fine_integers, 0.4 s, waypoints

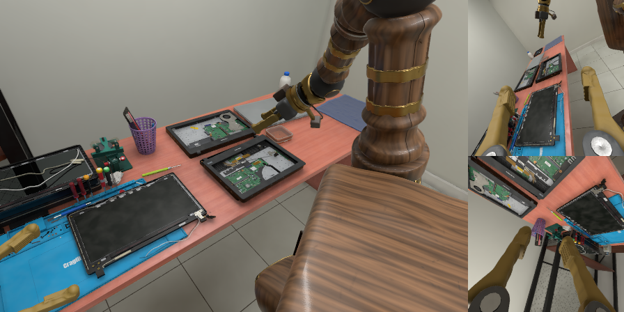R 330 -420 308, 65 -10 -76, 5 100 -9, 45. L 455 117 305, -24 -97 -9, -92 25 -31, 100. Camera 140 207 687, 31 -73 -61, -90 -44 6
33017,-42011,30756,213,24308,-1276,4535,45511,11737,30481,8833,-15863,12169,10000

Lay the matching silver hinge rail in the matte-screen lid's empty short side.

31956,-48437,31785,3820,23499,-4275,4535,43873,16951,31133,8830,-15875,12153,10000
